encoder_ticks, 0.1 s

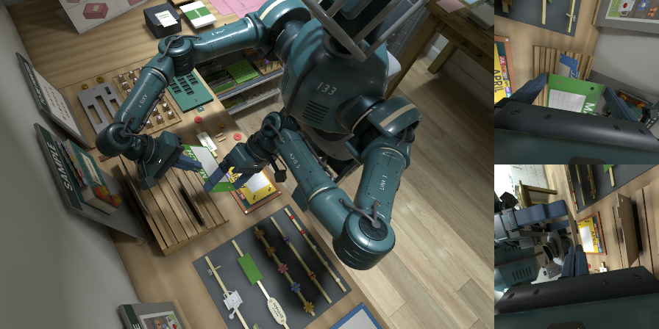R joints 89 7 -84 49 -44 109 -28, 453 9 232, -69 36 -63, 67 -1 -74, 1. L joints 105 32 -99 135 57 -90 15, 414 81 209, 67 0 -74, 74 -1 67, 109. Torso joints 370. Base. Camera 609 367 936, -33 -37 -87, -83 55 9
3064,2133,1094,2610,1543,3286,1732,1,3244,2409,916,3588,2696,1021,2215,109,370,0,0,2048

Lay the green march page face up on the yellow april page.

3064,2133,1094,2609,1543,3287,1732,0,3240,2409,911,3589,2685,1022,2218,97,370,0,0,2048
